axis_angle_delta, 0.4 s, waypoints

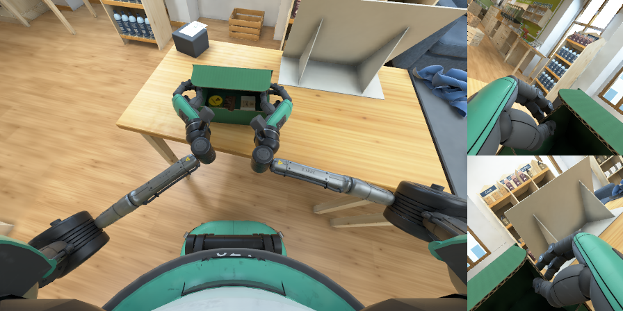R 552 -102 120, 95 30 -13, 32 -91 25, 6, tips 18 39 124, 25 63 126, 5 57 124, -10 43 56, -22 42 51. L 577 114 117, 95 -27 -14, -30 -92 -26, 0, tips 17 -42 123, 25 -57 125, 6 -54 124, -10 -43 56, -22 -42 51. Base. Head 0 50. Camera 174 0 456, 44 0 -90, 0 -100 0

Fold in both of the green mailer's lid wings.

right position: -2.5 -2.9 1.0; rotation: -0.52 0.68 0.52 9.8; gripper: 2.7; thumb: -0.3 -1.3 0.1; index: -0.1 0.6 -0.1; middle: 0.1 1.0 0.1; ring: 0.0 -0.3 0.8; little: 0.0 -0.1 0.4
left position: 0.1 -0.2 -0.3; rotation: 0.55 0.64 -0.54 0.7; gripper: 0.0; thumb: -0.4 -1.7 -0.8; index: -0.3 1.4 -0.6; middle: 0.0 0.2 -0.1; ring: 0.0 0.0 0.0; little: 0.1 0.1 0.1
base: 0.0 0.0 0.0
head: 0.1 0.0
